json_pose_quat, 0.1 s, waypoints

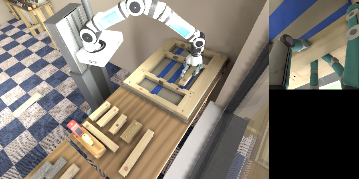R 708 133 96, 0 -1 -100, 95 -30 0, 35, tips 0 -28 146, 94 -31 143, 15 20 145, -14 20 146, -89 -30 145. Base. Camera 714 -716 900, -32 55 -77, 92 37 -11
{"arm": {"position": [0.708, 0.133, 0.096], "rotation": [0.002, 0.806, 0.592, -0.002], "gripper": 0.035, "thumb": [0.000, -0.028, 0.146], "index": [0.094, -0.031, 0.143], "middle": [0.015, 0.020, 0.145], "ring": [-0.014, 0.020, 0.146], "little": [-0.089, -0.030, 0.145]}, "base": [0.000, 0.000, 0.000]}

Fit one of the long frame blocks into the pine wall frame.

{"arm": {"position": [0.708, 0.130, 0.090], "rotation": [0.003, 0.810, 0.587, 0.000], "gripper": 0.021, "thumb": [0.000, -0.003, 0.132], "middle": [0.015, 0.003, 0.138], "ring": [-0.014, -0.001, 0.137], "little": [-0.089, -0.029, 0.145]}}
